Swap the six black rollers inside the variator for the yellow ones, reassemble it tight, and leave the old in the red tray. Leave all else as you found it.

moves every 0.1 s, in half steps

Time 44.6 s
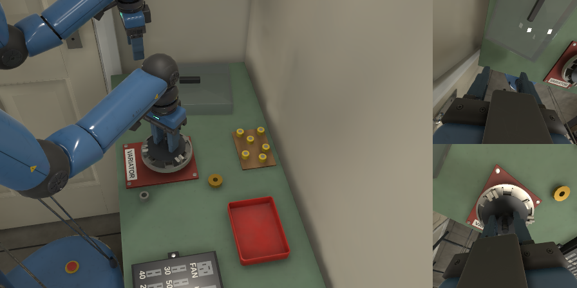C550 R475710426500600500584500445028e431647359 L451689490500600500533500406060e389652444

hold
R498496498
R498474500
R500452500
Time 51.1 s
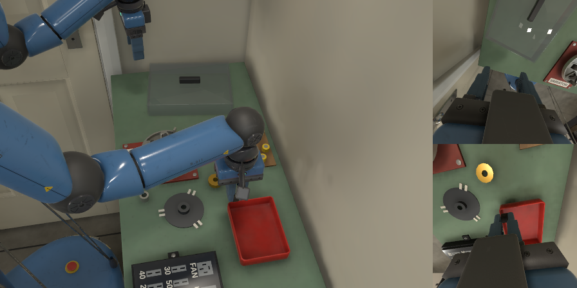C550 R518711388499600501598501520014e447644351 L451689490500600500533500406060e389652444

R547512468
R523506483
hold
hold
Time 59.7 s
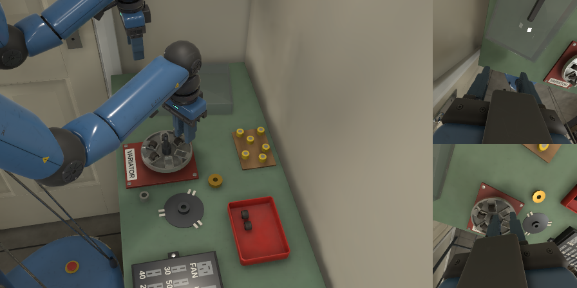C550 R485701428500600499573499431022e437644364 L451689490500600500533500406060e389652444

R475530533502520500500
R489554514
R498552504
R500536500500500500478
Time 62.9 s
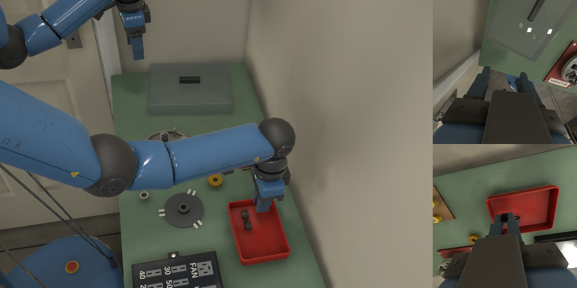C550 R531715386499600499520500402014e460637354 L451689490500600500533500406060e389652444

R504542500
R502538500502500498510
R500522500500500498508
R498506500
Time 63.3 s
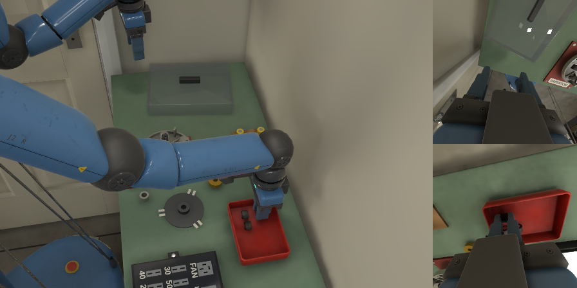C550 R532721386500600500520500402020e463634355 L451689490500600500533500406060e389652444

hold
R498496500
R498480502
R494466506502496500500
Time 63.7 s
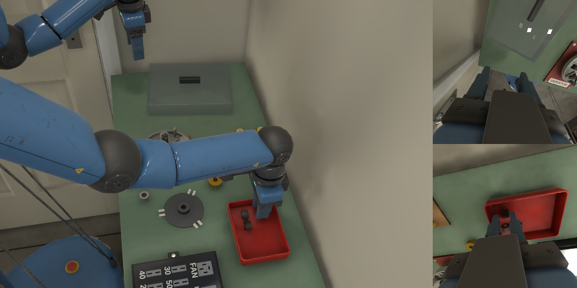C550 R531718386500600500520500402022e462635355 L451689490500600500533500406060e389652444

R477466519500482500500
R454472536500466500500
R431474555500450500500
R419470568500438500500
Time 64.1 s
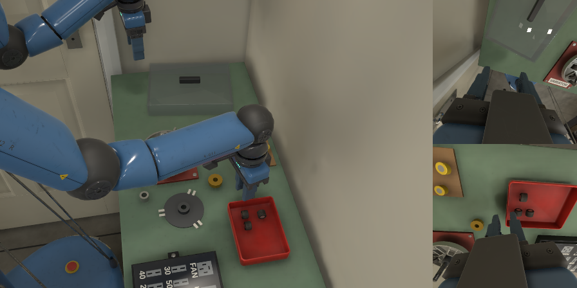C550 R520712396501600500549500413022e453641355 L451689490500600500533500406060e389652444

R413468572500434502500
R411470572500432502500
R413470572500432500500
R413468574500432500500
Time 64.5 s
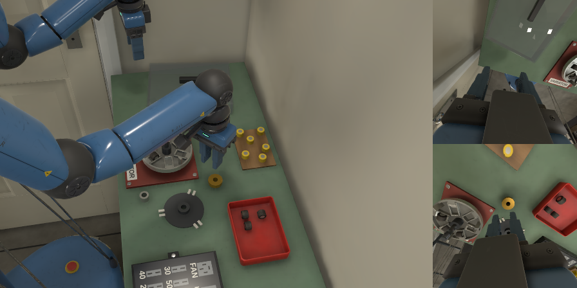C550 R500705412501600500586499449022e442644358 L451689490500600500533500406060e389652444

R411468574500432502500
R411468574500434502500
R415470570500436502500
R421476567500438500500
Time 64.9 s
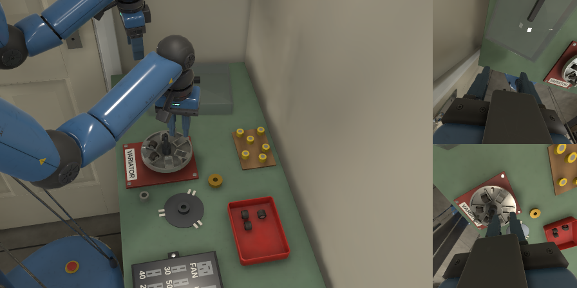C550 R481698428500600500600500498022e435645363 L451689490500600500533500406060e389652444

R438496553500452500500
R456522536500468502500
R479552517502482502500
R494570506
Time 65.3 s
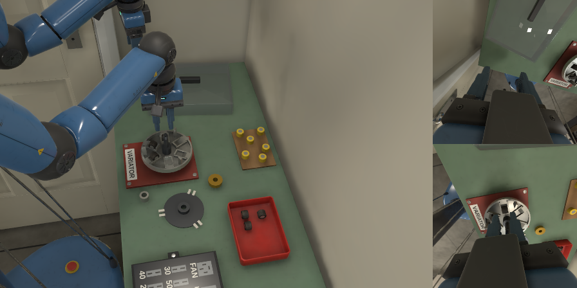C550 R473705435500600500598500520022e433644366 L451689491500600500533500406060e389652444

R500562500
R500538500500502500478
R500518500
hold
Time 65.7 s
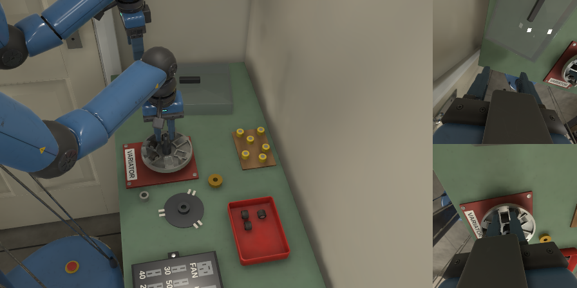C550 R473713436500600500598500520021e433644367 L451689490500600500533500406060e389652444

hold
hold
R500500498
R500496498
R500474498
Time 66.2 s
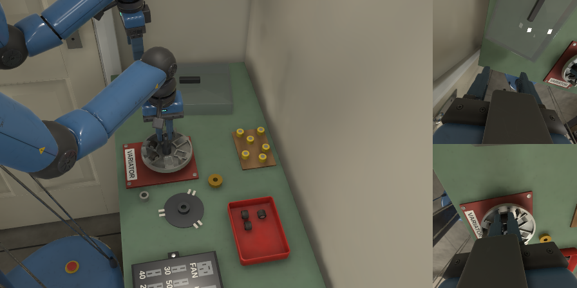C550 R473713435500600500598500520014e433644367 L451689490500600500533500406060e389652444

R500448498
R504422494
R511408486
R530430463
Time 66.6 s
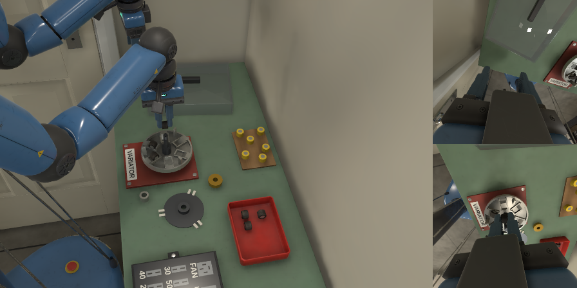C550 R474697434500600500598500520014e433644365 L451689490500600500533500406060e389652444

R549466440
R566502421
R574524409
R576532407
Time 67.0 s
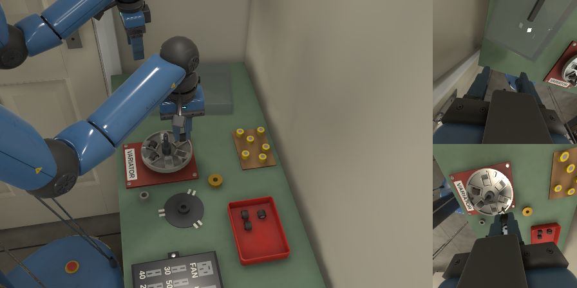C550 R487695418499600500598501519014e435647358 L451689490500600500533500406060e389652444

R576532407
R574532407
R574532405
R576532407
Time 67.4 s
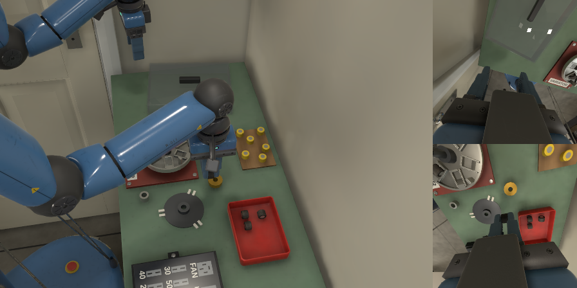C550 R504703397499600500598501520014e439647351 L451689490500600500533500406060e389652444

R576532407
R576532407
R572530411
R557524428
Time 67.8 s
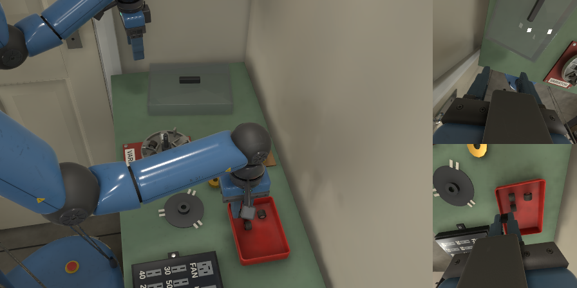C550 R520710376499600500598501519014e447645346 L451689490500600500533500406060e389652444

R540514452
R521506477
hold
hold
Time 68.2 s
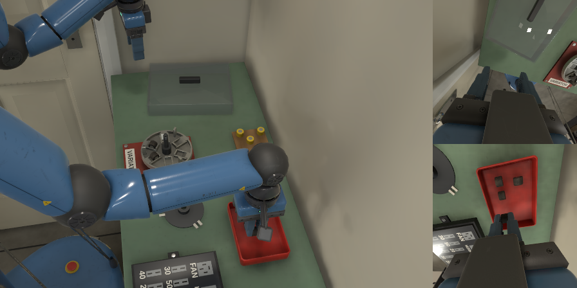C550 R526712369500600500598500520014e450644345 L451689490500600500533500406060e389652444

hold
R500520500
R500538498
R500542498
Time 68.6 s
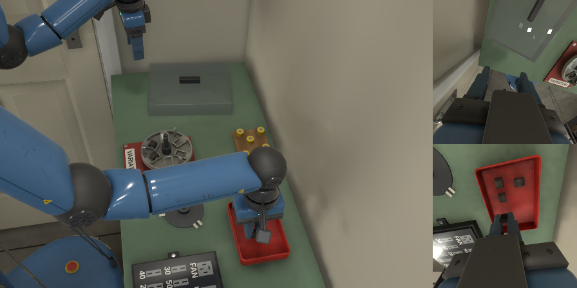C550 R526716369500600500598500520014e451644345 L451689490500600500533500406060e389652444

R500538500500500500510
R500522500500500498508
hold
hold
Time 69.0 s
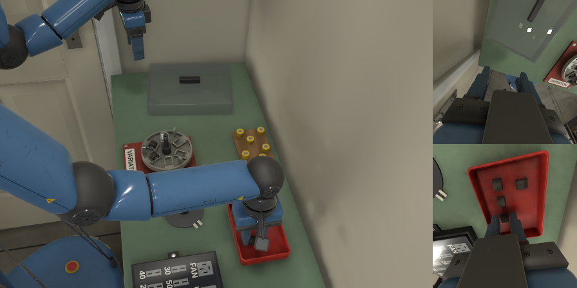C550 R526722369500600500598500520024e452643345 L451689490500600500533500406060e389652444

R498494500
R498476502
R494458506500498502500
R477456523500488502500
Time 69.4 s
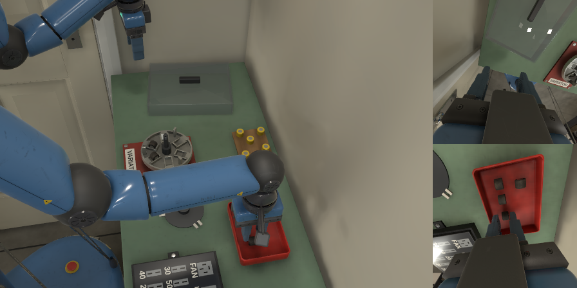C550 R525716370500600500598500520022e450644345 L451689490500600500533500406060e389652444

R456464544500478500500
R433470565500466500500
R416472580500458500500
R412474586500456500500
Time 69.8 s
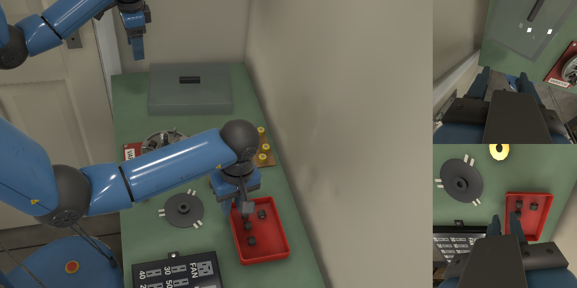C550 R512709383501600500590500543022e440648347 L451689490500600500533500406060e389652444

R412474586500456502500
R412474586502456502500
R412474586502456500500
R412474586500456500500
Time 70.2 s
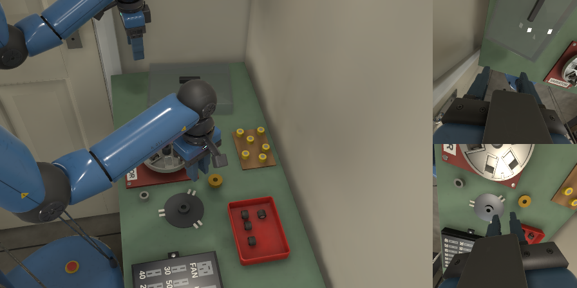C550 R492703403501600500571499571022e432649350 L451689490500600500533500406060e389652444

R412472588500456502500
R414472588500458502500
R416476584500458502500
R431494569502464502500
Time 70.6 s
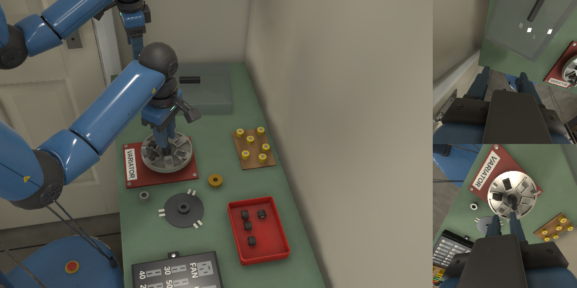C550 R473697422501600499544500590022e429648356 L451689490500600500533500406060e389652444

R450516552502474502500
R471550529500486500500
R489572512
R498564502
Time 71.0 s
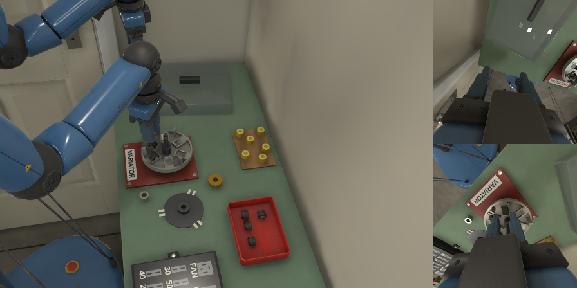C550 R466707429500600499532501595022e427648359 L451689490500600500533500406060e389652444

R502542500502500500478
R502520500
hold
hold
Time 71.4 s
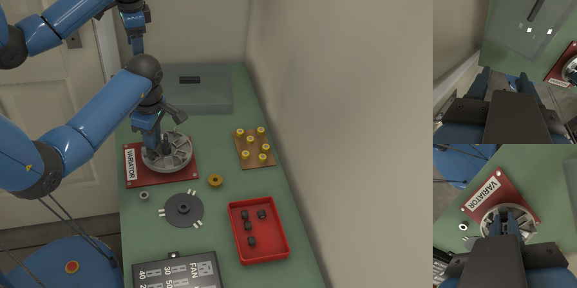C550 R466713429500600500532500595014e428648359 L451689490500600500533500406060e389652444

R500496500
R500476500
R500450498
R504422494
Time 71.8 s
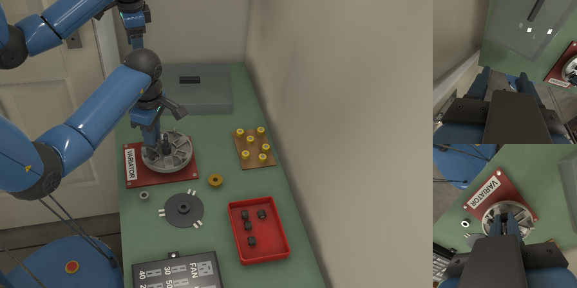C550 R466707429501600500532500595014e427648359 L451689490500600500533500406060e389652444

R511408488500504502500
R531428471500514502500
R554462452498524500500
R573496433498532500500
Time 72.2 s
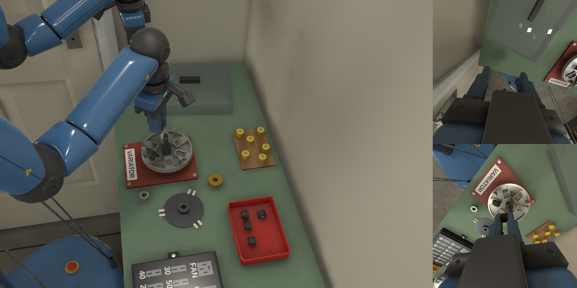C550 R473692423500600500542500591014e429648357 L450689491500600500533500406060e389652444

R583518424500536500500
R586528420500536500500
R588530418498536498500
R588528420498538498500
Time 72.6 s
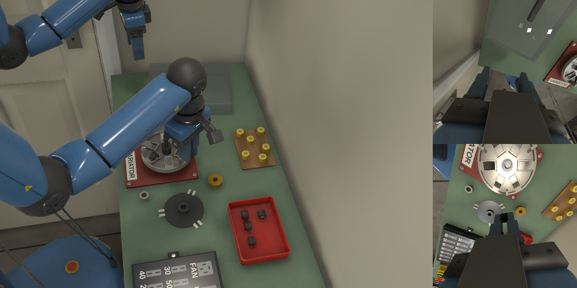C550 R492698405500600500565500576014e433649351 L451689490500600500533500406060e389652444

R588528420500538498500
R588528420500538498500
R590528420500538500500
R590528420500538500500
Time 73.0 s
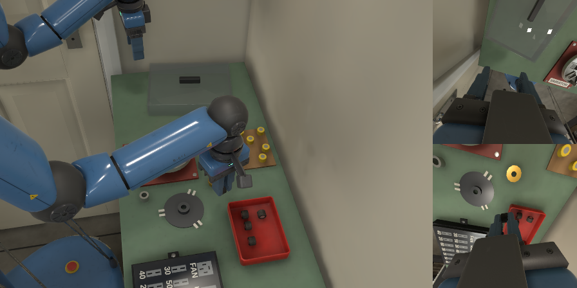C550 R511704388499600501584500554014e441647348 L451689490500600500533500406060e389652444

R588528420498538498500
R588526422498536498500
R583524426500534498500
R565520441500528498500
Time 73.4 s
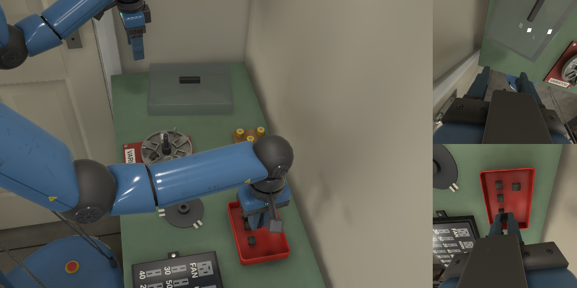C550 R530710370500600501596500528014e454642346 L451689490500600500533500406060e389652444

R544514460498520500500
R523506481
hold
R500498500500500498500
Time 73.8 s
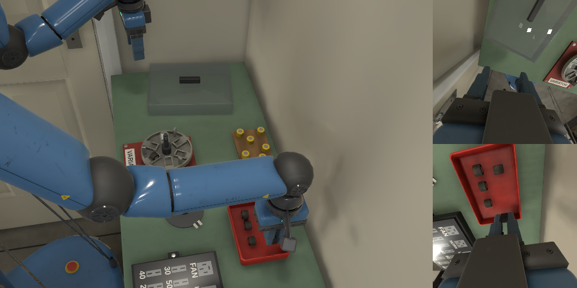C550 R536712364500600500598501520014e460639345 L451689490500600500533500406060e389652444

hold
hold
R500518506500502500500
R500536510
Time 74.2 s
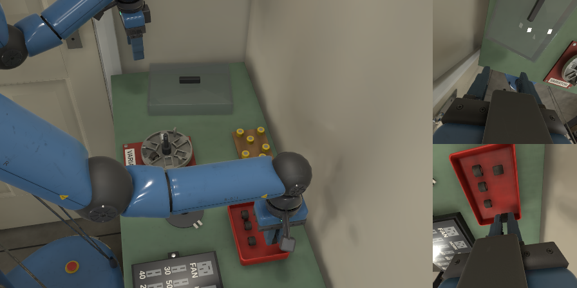C550 R536714365500600500598500519014e460639345 L451689490500600500533500406060e389652444

R500542508
R498538502500500500510
R498522500500500500508
R500506500
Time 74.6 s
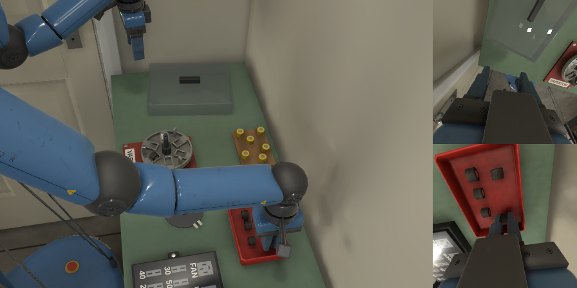C550 R536721366500600500598500519018e463637346 L451689490500600500533500406060e389652444

hold
R498496500
R498482500
R494468504500502500500
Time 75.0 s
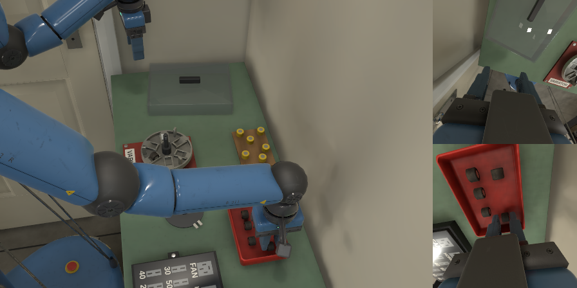C550 R536720366500600500598500519022e462638346 L451689490500600500533500406060e389652444

R477466519500510500500
R454474536500520500500
R434476553500530500500
R417474564500536500500
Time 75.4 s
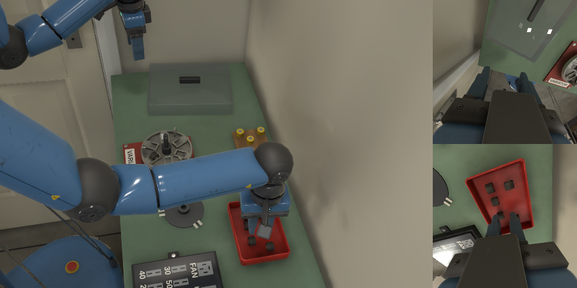C550 R527713373500600500600500505022e452643347 L451689490500600500533500406060e389652444

R411472570500538500500
R411472570500538500500
R411474570502538502500
R411474570502538502500
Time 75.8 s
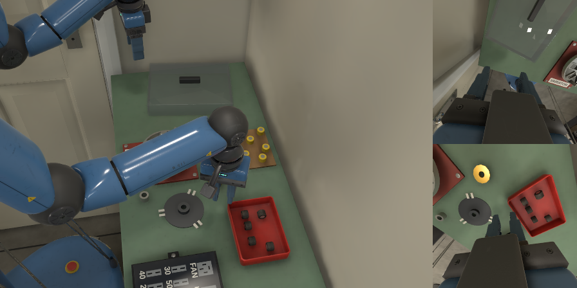C550 R507707389501600500597499476022e438648348 L451689490500600500533500406060e389652444

R413474570500540502500
R411474570500540502500
R411472570502538500500
R411472570502538500500
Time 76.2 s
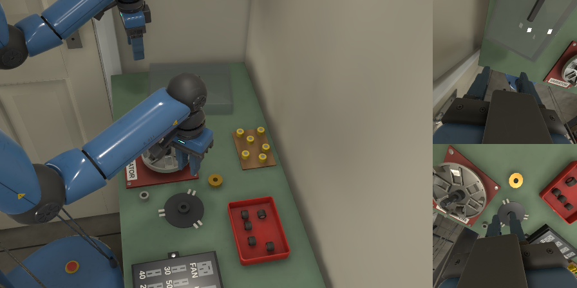C550 R488701404501600500586499448022e430650349 L451689490500600500533500406060e389652444

R413474568500538502500
R419480564500536502500
R438502551502528502500
R458530534502518502500
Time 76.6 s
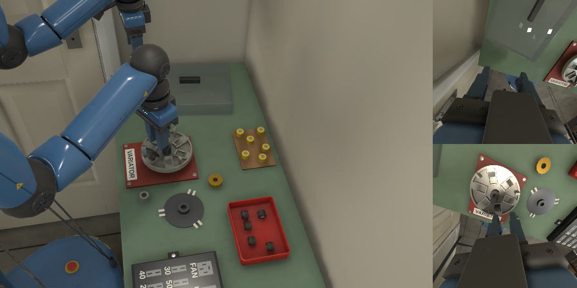C550 R470698418500600500569500428022e426650352 L451689490500600500533500406060e389652444

R479556517500510500500
R494568506
R500558500
R500538500502500502478
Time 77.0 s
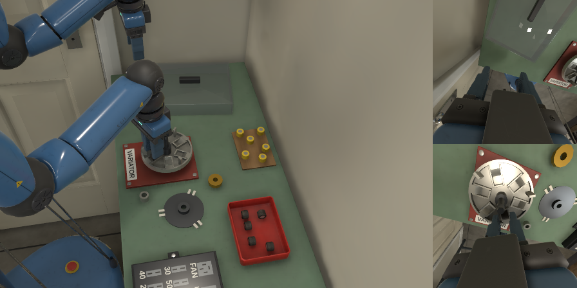C550 R468711420500600499566499425022e425650352 L451689490500600500533500406060e389652444

R500518500
hold
hold
hold
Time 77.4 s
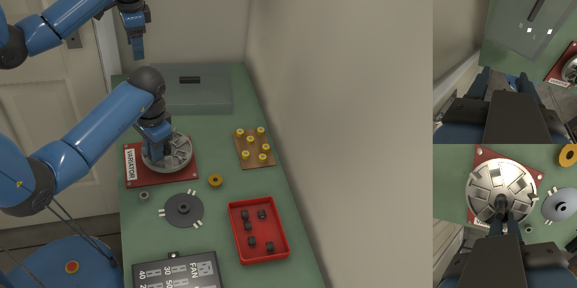C550 R468713420500600500566500425014e425650352 L451689490500600500533500406060e389652444

hold
R500494500
R500474500
R502452498
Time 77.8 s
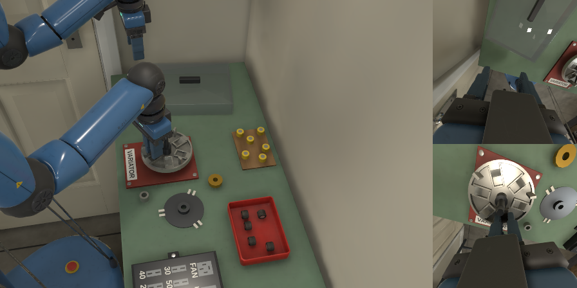C550 R468709420500600500566501425014e425650352 L451689490500600500533500406060e389652444

R512446491498502500500
R531452479498506500500
R560478461500514500500
R587504442500520500500
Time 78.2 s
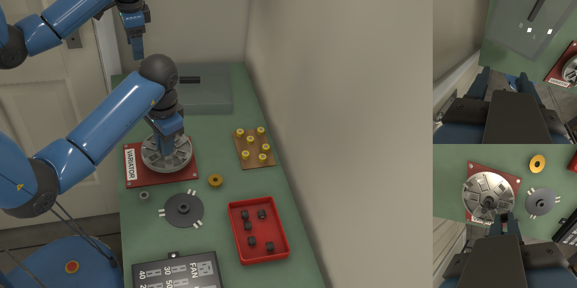C550 R478702413499600500560500420014e427650352 L450689491500600500533500406060e389652444

R599518432500524500500
R603518433500524498500
R605518431500524498500
R603518431498524498500
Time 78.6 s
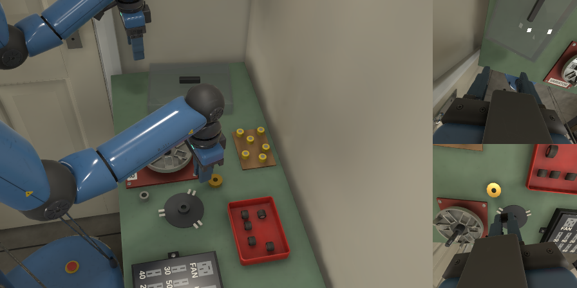C550 R500706398499600501544501410014e435648350 L451689490500600500533500406060e389652444

R603518433498524498500
R603518433500524498500
R603518433500524498500
R599518434498524498500
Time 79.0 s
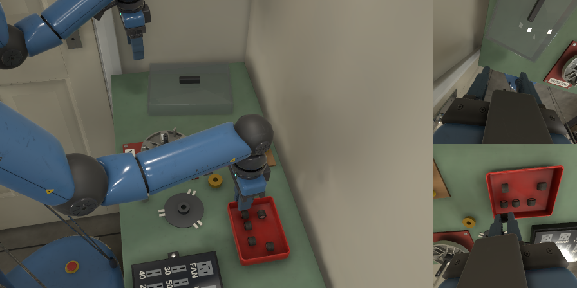C550 R523710383500600500527500404014e449644350 L451689490500600500533500406060e389652444

R580514448498518498500
R556508464500512498500
R527502483
R506500496500502500500
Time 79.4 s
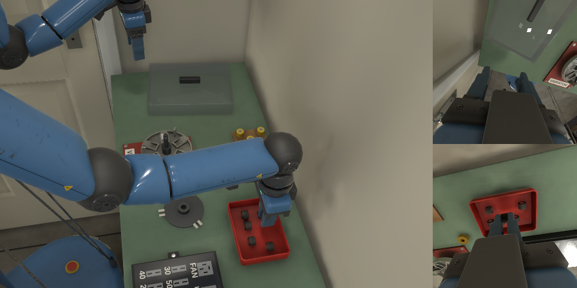C550 R533712376500600500519500402014e459639349 L451689490500600500533500406060e389652444

R500498500
hold
hold
hold
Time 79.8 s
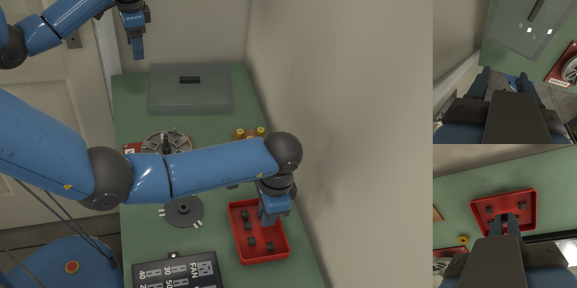C550 R533712376500600500519500402014e459639349 L451689490500600500533500406060e389652444

R500520500
R498538502
R498542502
R500538500500498498510
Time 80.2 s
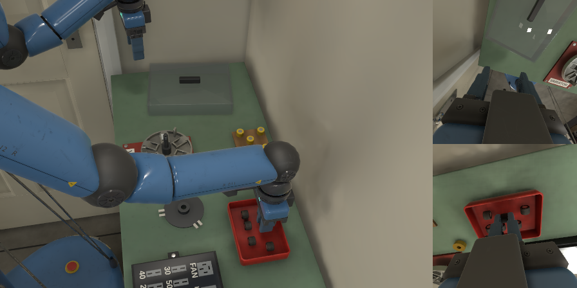C550 R533720376500600500519500402014e461637350 L451689490500600500533500406060e389652444

R500522500500498498508
R498506500500500500500
hold
R500496500 L502500500500502500500
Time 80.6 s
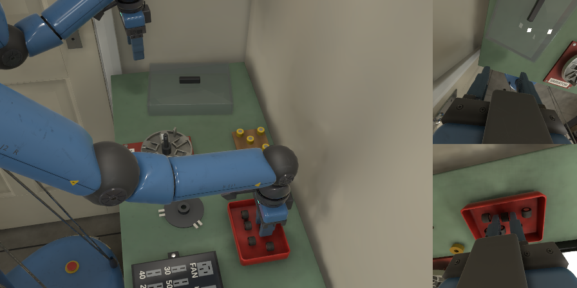C550 R533721376500600500520500402022e462637350 L451689490500600500533500406060e389652444

R500478500 L522500501500516500500
R500454500 L546498500500534500500
R500426500 L576498501500556500500
R500404500 L596500502500570500500
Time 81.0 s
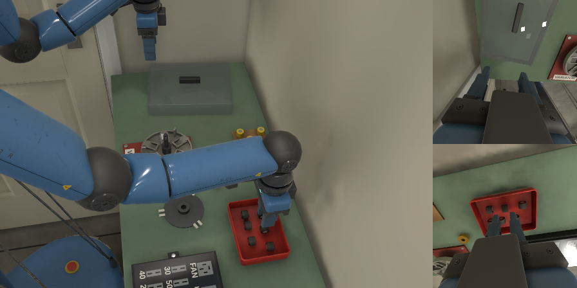C550 R533712376500600500520500402022e459639349 L461689491500600500508500400060e396650447

R500394500 L584500502500562500500
R500396500 L558498501500542498500
R498418498 L528498501500522498500
R498442498 L506498500
